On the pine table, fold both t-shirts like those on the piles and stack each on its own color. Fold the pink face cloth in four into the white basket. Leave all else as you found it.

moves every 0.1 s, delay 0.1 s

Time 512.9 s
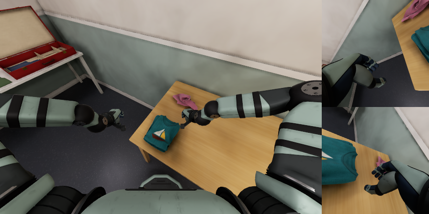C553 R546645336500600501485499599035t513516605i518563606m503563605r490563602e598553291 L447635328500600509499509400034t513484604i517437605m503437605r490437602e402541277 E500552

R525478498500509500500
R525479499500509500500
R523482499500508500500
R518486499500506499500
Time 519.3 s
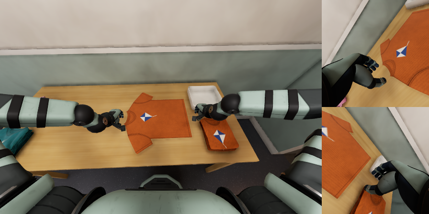C553 R557636336500600501499499600035t513516605i518563606m503563605r490563602e605546281 L447635328500600509499509400034t513484604i517437605m503437605r490437602e402541277 E500552

hold
hold
hold
B503501502
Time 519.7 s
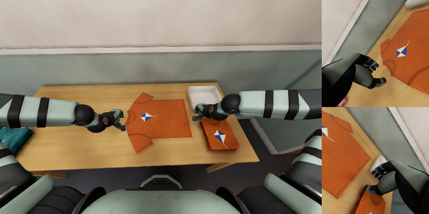C553 R558636336500600501499499600035t513516605i518563606m503563605r490563602e605546281 L447635328500600509499509400034t513484604i517437605m503437605r490437602e402541277 E500552

B512505508
B521509514
B524511515
B517508510
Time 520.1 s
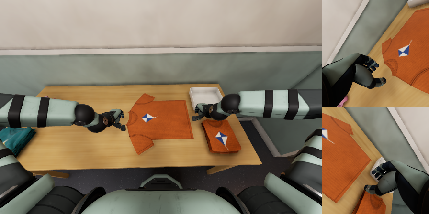C552 R557636337500600501499499600035t513516605i518563606m503563605r490563602e603547285 L447635329500600509499509400034t513484604i517437605m503437605r490437602e400541280 E500552

hold
hold
hold
hold
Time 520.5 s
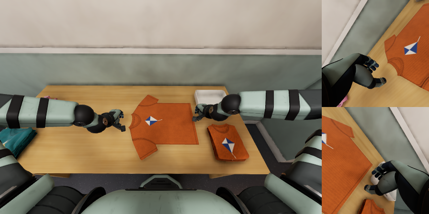C553 R558635335500600501499499600035t513516605i518563606m503563605r490563602e606546281 L447635327500600509499509400034t513484604i517437605m503437605r490437602e402541277 E500552

hold
hold
hold
hold
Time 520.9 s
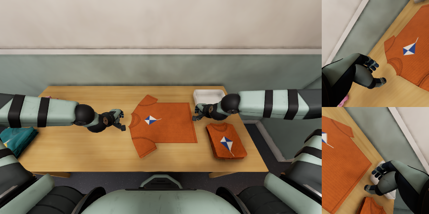C553 R558636336500600500499500600035t513516605i518563606m503563605r490563602e605546281 L447636328500600508499508400034t513484604i517437605m503437605r490437602e402541277 E500552

hold
hold
R501501504t500501500i500499500m500499500r500499500 L502501505t500499500i500501500m500501500r500501500
R500504512 L502505515t500495499i500502500
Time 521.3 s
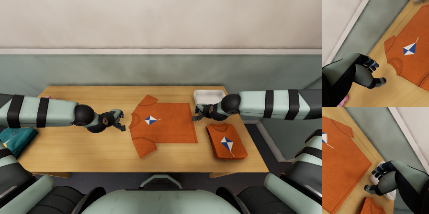C553 R558636337500600501499499600035t513516605i518563606m503563605r490563602e605547282 L447636329500600509499509400034t513484604i517437605m503437605r490437602e402541279 E500552

R500508520 L504509525499500500500t500499500i500501500
R501510526m500499500 L506511532498500500500
R502513529 L508514536
R502516530 L508517537499500500500
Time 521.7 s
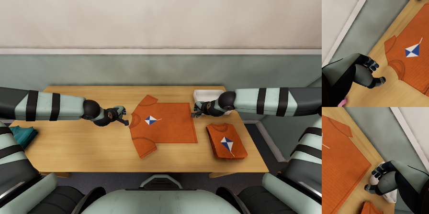C553 R558639345500600501499499600033t513516605i518562606m503562605r490562602e602550286 L449639339500600507499507400031t513482604i517438605m503438605r490438602e408544286 E500552

R502518530 L507519536499500499500
R502520530 L506520536499499499500
R501521528 L506521534499499500500
R501523527 L506523533499500500500
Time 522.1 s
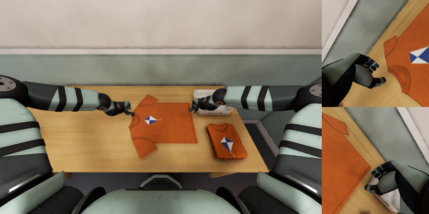C553 R559648357500600500499500600033t513516605i518562606m503562605r490562602e597556293 L452648355500600505500505400032t513482604i517438605m503438605r490438602e416552295 E500552

R502524526500501500500 L506524531499500500500
R502525525 L505525530499500500500
R502525525 L505525528499500500500
R502526524 L505526526499500500500
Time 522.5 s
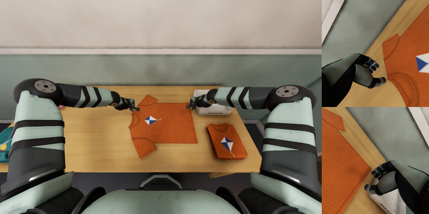C553 R559658369500600500500500600033t513516605i518562606m503562605r490562602e590565300 L454658368500600502500502400032t513482604i517438605m503438605r490438602e425562303 E500552

R502529523 L505528524
R502532521 L504531523499499500500
R502533519 L503532520
R501531517 L503530517
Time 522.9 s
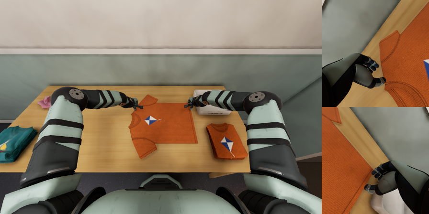C553 R561671378500600500500500600033t513516605i518562606m503562605r490562602e582578305 L456671379500600500501500400032t513482604i517438605m503438605r490438602e434576307 E500552

R501524512 L502523512500500500500
R501516507 L501515507
R501507503 L500506502
hold
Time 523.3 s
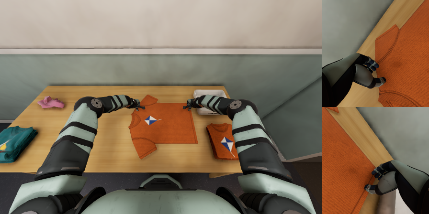C553 R561681383500600500500500600033t513516605i518562606m503562605r490562602e576587305 L456680384500600500501500400032t513482604i517438605m503438605r490438602e439585308 E500552

L499499499
hold
hold
hold
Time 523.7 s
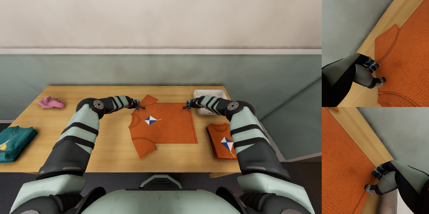C553 R561681384500600500500500600033t513516605i518562606m503562605r490562602e576587306 L456680384500600500501500400032t513482604i517438605m503438605r490438602e439585308 E500552

R500499498
hold
L499498498
hold
hold
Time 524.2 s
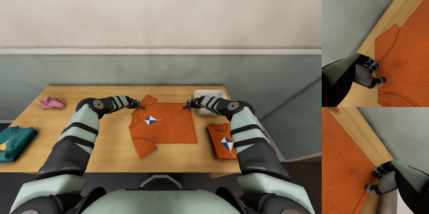C553 R561681384500600500500500600033t513516605i518562606m503562605r490562602e576587306 L456680384499600500501500400032t513482604i517438605m503438605r490438602e439585308 E500552

hold
R500501499 L500501499
R500505499 L499505499500500499500
R499509498 L499509499
R499509498 L499510499
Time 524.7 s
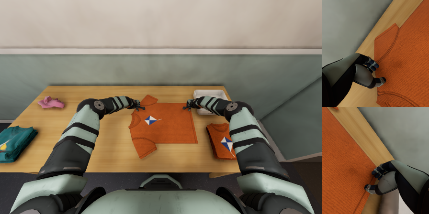C553 R561683384500600500500500600033t513516605i518562606m503562605r490562602e575589306 L456682384500600500501500400032t513482604i517438605m503438605r490438602e439587308 E500552

R500509499 L500510498
R500509499 L500509498500501500500
R500508498 L500508498
R500507498 L500507498
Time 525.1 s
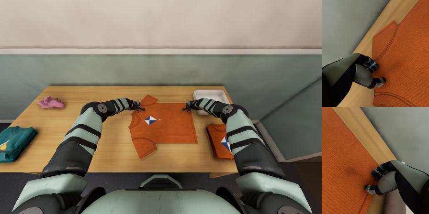C553 R561686385500600501500499600033t513517605i518562606m503561605r490562602e574592307 L456685385501600501500501400032t513483604i517438605m503438605r490438602e441591309 E500552

R500506498t500501500
L500506498
R500505498
R500505498 L499505498m500500501
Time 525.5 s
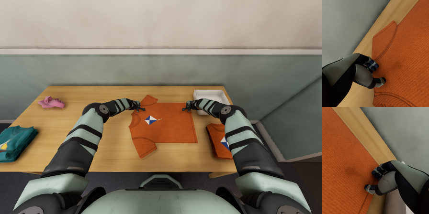C553 R561686385500600501500499600032t513516605i518561606m503561605r490562602e573593307 L456685386501600500500500400032t513483604i517439605m503439605r490438602e441591309 E500552

hold
R500504498m501501500 L500504497i501499501
Ri500500499
hold
Rt500502500
hold
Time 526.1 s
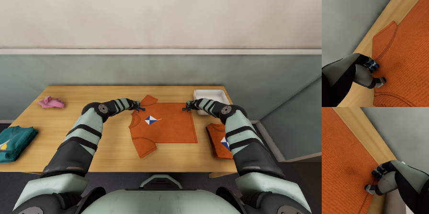C553 R561686385500600500500500600033t512517605i518562605m504562605r490562602e574593307 L456685385500600501500501400032t513483604i518439606m503439605r490438602e441591308 E500552

Ri500500501
Rt500504500i500499501m499497501r500497500 Lt500497500i500505500m500504500r500504500
Rt500506500i500497501m499496501r500495500 Lt500495500i500507500m500505500r500505500
Ri500495500m500495500 Lm500505500r500505500
Rt500506500i500494500m500494500r500496500 Lt500495500i500507499m500505500r500505500
Rt500506500i500494500m500494500r500496500 Lt500495500i500507499m500505500r500505500
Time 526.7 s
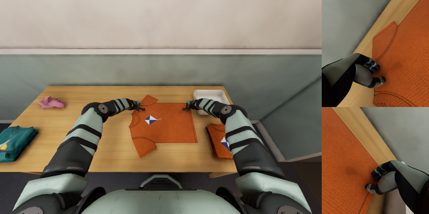C553 R561686385500600501500499600025t512520605i518557606m503557605r490557602e574592307 L456685385501600501500501400023t513480605i518445606m503444605r490443602e441591308 E500552

Ri500494500m500495500r500496500 Li500507500m500505500r500505500
Rt500506500i500494500m500494500r500496500 Lt500495500i500505500m500505500r500505500
R500504498t500507500i500494500m500495500r500496500 Lt500495500i500505500m500505500r500505500
Ri500494500m500495500r500496500 Lt500494500i500506500m500505500r500505500
